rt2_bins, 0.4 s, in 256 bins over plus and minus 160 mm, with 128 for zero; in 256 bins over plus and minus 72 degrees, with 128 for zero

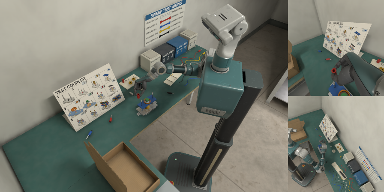R 466 -114 172, -1 67 -74, 100 0 -1, 5, tips 15 32 124, 16 60 125, 7 45 63, -10 42 56, -22 42 51. Base. Camera 167 746 1113, 20 -66 -72, -96 -29 0

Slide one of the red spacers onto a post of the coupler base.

0 117 128 126 128 127 128 255 128 128 128 128 128 128 128 128 128 128 128 128 128 128 128 128 128 128
